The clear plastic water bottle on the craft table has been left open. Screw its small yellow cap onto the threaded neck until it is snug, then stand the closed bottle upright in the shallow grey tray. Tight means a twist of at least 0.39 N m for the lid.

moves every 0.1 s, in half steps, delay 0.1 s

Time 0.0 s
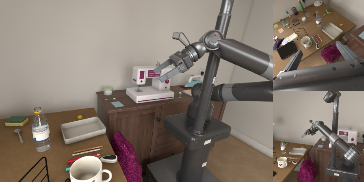C519 R522532392421561499494494600110e661534380

hold
R505498497503498500500
R515496495507494498500
R533494489515488498500
R553490482524480497500
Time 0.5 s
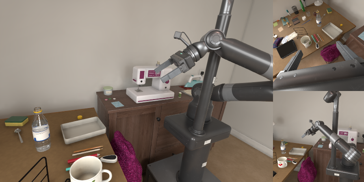C519 R524532391421562499491491599110e662534380

R576484474535470496500
R596480470545462494496
R611478467552456492500e584490574
R617476470555454492500e591468599
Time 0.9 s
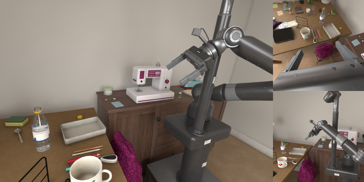C519 R540529386423564498470467589106e674535388

R620476475553452494500e588458615
R621476481553450494497e578472611
R623474488552450495500e566484603
R622472498552448495500e559490603
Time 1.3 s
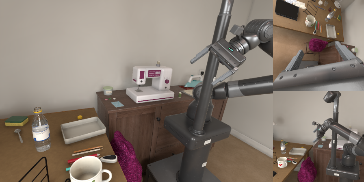C519 R564524381427568498442441556103e691529408

R622472506552446495500e555488610
R620474515551446497497e547484616
R618472526551446497500
R613472538551444500500
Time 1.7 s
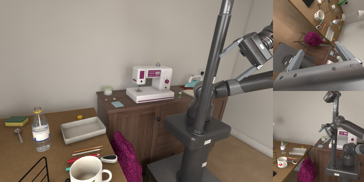C519 R588518382429571496429430508100e702527430

R605470553551442500500
R599470563551442500497
R586472575551442500500e497472652
R572472587550440501500
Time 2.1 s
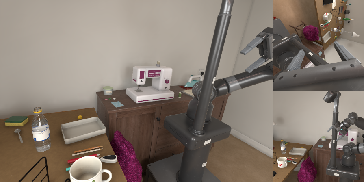C519 R609513393432573493437436456097e707524457

R556474600550440501500
R539476607548440503496
R520480614548440503500
R500482618547440504500e432482656
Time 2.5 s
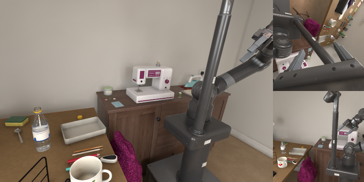C519 R620508413434574489466457416093e703519489

R480488616546440506500e418484651
R463492611546442506497e407490642
R444498603544444507500e400492628
R427502593543444509500e395494616
